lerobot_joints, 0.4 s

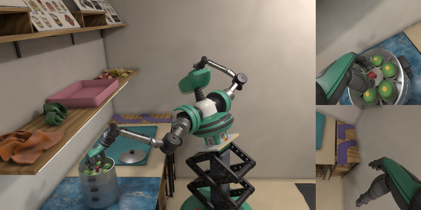R joints 46 110 19 117 111 -87 32, 418 -325 344, 1 0 -100, 100 0 1, 96, tips 15 -12 123, 21 106 124, 4 106 125, -13 107 122, -28 104 102. L joints 123 118 -66 65 73 -81 -9, 191 835 194, 2 3 -100, -64 -77 -3, 27, tips 15 -26 124, 24 -68 125, 6 -67 125, -10 -42 57, -22 -41 52. Torso joints 105. Base. Camera -886 1450 885, 67 -68 -31, -73 -68 -8
{"right_j1.pos": 45.5, "right_j2.pos": 110.4, "right_j3.pos": 19.4, "right_j4.pos": 117.3, "right_j5.pos": 111.1, "right_j6.pos": -87.4, "right_j7.pos": 32.3, "right_grip.pos": 100, "right_thumb_x.pos": 14.9, "right_thumb_y.pos": -12.0, "right_thumb_z.pos": 123.1, "right_index_x.pos": 21.1, "right_index_y.pos": 105.6, "right_index_z.pos": 124.2, "right_middle_x.pos": 4.0, "right_middle_y.pos": 106.3, "right_middle_z.pos": 125.3, "right_ring_x.pos": -12.5, "right_ring_y.pos": 106.7, "right_ring_z.pos": 121.6, "right_little_x.pos": -28.2, "right_little_y.pos": 104.4, "right_little_z.pos": 102.2, "left_j1.pos": 123.1, "left_j2.pos": 118.0, "left_j3.pos": -65.9, "left_j4.pos": 65.3, "left_j5.pos": 72.7, "left_j6.pos": -81.1, "left_j7.pos": -9.3, "left_grip.pos": 28, "left_thumb_x.pos": 15.0, "left_thumb_y.pos": -25.7, "left_thumb_z.pos": 124.2, "left_index_x.pos": 23.7, "left_index_y.pos": -67.5, "left_index_z.pos": 124.9, "left_middle_x.pos": 6.3, "left_middle_y.pos": -67.4, "left_middle_z.pos": 124.9, "left_ring_x.pos": -9.6, "left_ring_y.pos": -42.1, "left_ring_z.pos": 56.7, "left_little_x.pos": -22.2, "left_little_y.pos": -41.4, "left_little_z.pos": 52.2, "t1.pos": 104.9, "forward.pos": 0.0, "left.pos": 0.0, "turn_left.pos": 0.0}

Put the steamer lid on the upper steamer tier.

{"right_j1.pos": 45.5, "right_j2.pos": 110.4, "right_j3.pos": 19.4, "right_j4.pos": 117.3, "right_j5.pos": 111.1, "right_j6.pos": -87.4, "right_j7.pos": 32.3, "right_grip.pos": 100, "right_thumb_x.pos": 14.9, "right_thumb_y.pos": -12.0, "right_thumb_z.pos": 123.1, "right_index_x.pos": 21.1, "right_index_y.pos": 105.6, "right_index_z.pos": 124.3, "right_middle_x.pos": 3.9, "right_middle_y.pos": 106.3, "right_middle_z.pos": 125.3, "right_ring_x.pos": -12.6, "right_ring_y.pos": 106.7, "right_ring_z.pos": 121.6, "right_little_x.pos": -28.2, "right_little_y.pos": 104.3, "right_little_z.pos": 102.2, "left_j1.pos": 123.0, "left_j2.pos": 118.4, "left_j3.pos": -63.7, "left_j4.pos": 75.0, "left_j5.pos": 77.3, "left_j6.pos": -86.9, "left_j7.pos": -8.8, "left_grip.pos": 32, "left_thumb_x.pos": 15.1, "left_thumb_y.pos": -24.2, "left_thumb_z.pos": 124.2, "left_index_x.pos": 23.7, "left_index_y.pos": -68.7, "left_index_z.pos": 124.9, "left_middle_x.pos": 6.3, "left_middle_y.pos": -69.0, "left_middle_z.pos": 125.0, "left_ring_x.pos": -9.6, "left_ring_y.pos": -38.9, "left_ring_z.pos": 63.5, "left_little_x.pos": -21.2, "left_little_y.pos": -39.4, "left_little_z.pos": 58.7, "t1.pos": 104.9, "forward.pos": 0.0, "left.pos": 0.0, "turn_left.pos": 0.0}
